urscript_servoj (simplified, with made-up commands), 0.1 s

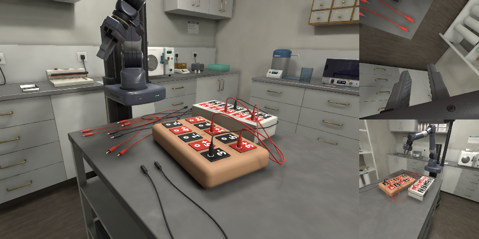R joints 27 24 82 -33 73 -61, 410 -307 1136, -18 -50 -85, 72 -65 23, 28. Torso joints 549. Base. Camera 1148 -602 1170, -70 63 -34, 66 75 2
servoj([0.4678, 0.4232, 1.4301, -0.5801, 1.2684, -1.0697])
rq_move(191)
set_torso([0.549])
set_base([0.000, 0.000, 0.0000])

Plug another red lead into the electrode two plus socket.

servoj([0.4814, 0.4869, 1.5062, -0.7187, 1.1316, -1.0718])
